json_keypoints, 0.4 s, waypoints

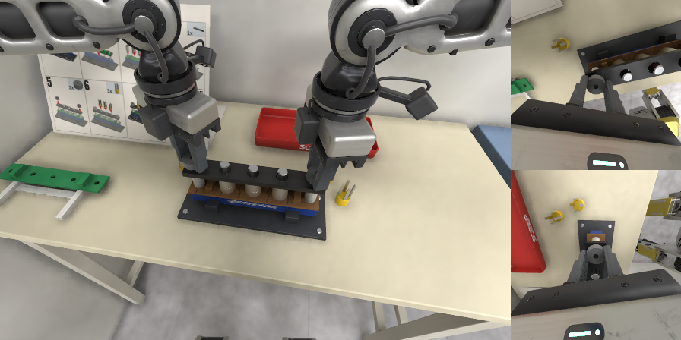R 351 -93 974, 0 0 -100, -99 -10 0, 30. L 380 109 973, 0 0 -100, -59 -81 0, 30. Base. Head 1 49. Camera 118 1 1250, 65 1 -76, 1 -100 0
{"right": {"points": [350.7, -92.7, 1094.2, 375.7, -90.4, 974.2, 326.0, -95.6, 974.2]}, "left": {"points": [380.9, 109.5, 1092.7, 365.7, 88.7, 972.8, 395.3, 129.4, 972.6]}, "base": [0.0, 0.0, 0.000], "head": [0.014, 0.857]}

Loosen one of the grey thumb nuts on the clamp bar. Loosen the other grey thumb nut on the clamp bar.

{"right": {"points": [351.5, -92.8, 1094.2, 356.9, -83.7, 974.2, 346.7, -102.0, 974.2]}, "left": {"points": [380.6, 109.7, 1093.6, 384.0, 99.5, 973.6, 377.4, 118.9, 973.5]}}
